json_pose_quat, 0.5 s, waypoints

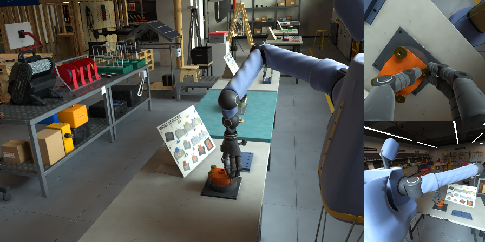R 540 -260 100, 0 0 -100, -63 77 0, 12, tips 0 -18 175, 15 15 177, -15 18 177. Base. Camera 282 1134 871, 31 -89 -33, -95 -31 -5
{"arm": {"position": [0.540, -0.260, 0.100], "rotation": [0.001, -0.337, 0.942, 0.002], "gripper": 0.012, "thumb": [0.000, -0.018, 0.175], "index": [0.015, 0.015, 0.177], "middle": [-0.015, 0.018, 0.177]}, "base": [0.000, 0.000, 0.000]}

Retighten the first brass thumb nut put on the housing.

{"arm": {"position": [0.540, -0.259, 0.100], "rotation": [0.001, -0.335, 0.942, 0.003], "gripper": 0.020, "thumb": [0.000, -0.023, 0.176], "index": [0.015, 0.018, 0.177], "middle": [-0.015, 0.022, 0.177]}}
